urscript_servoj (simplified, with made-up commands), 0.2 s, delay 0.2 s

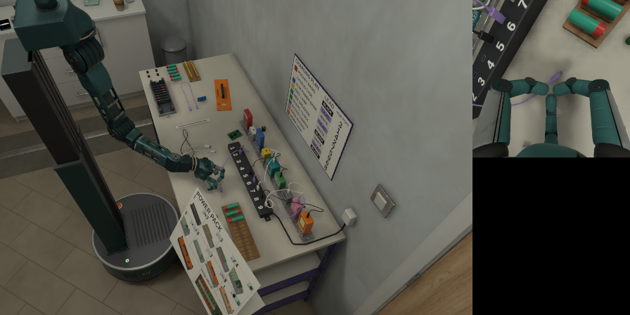R joints 48 4 76 69 -42 83, 457 -278 36, 47 -24 -85, -89 -12 -45, 9, tips 0 -14 134, 11 6 134, -11 6 134. Torso joints 823. Base. Camera 221 -1145 1298, 22 60 -77, 94 -34 1
servoj([0.8412, 0.0700, 1.3340, 1.1956, -0.7292, 1.4528])
rq_move(239)
set_thumb([0.000, -0.014, 0.134])
set_index([0.011, 0.006, 0.134])
set_middle([-0.011, 0.006, 0.134])
set_torso([0.823])
set_base([0.000, 0.000, 0.0000])

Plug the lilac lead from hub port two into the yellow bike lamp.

servoj([0.7303, 0.2869, 1.2170, 0.6673, -0.9560, 1.8737])
rq_move(227)
set_thumb([0.000, -0.016, 0.137])
set_index([0.015, 0.008, 0.137])
set_middle([-0.014, 0.008, 0.137])
set_base([0.000, 0.000, -0.0003])
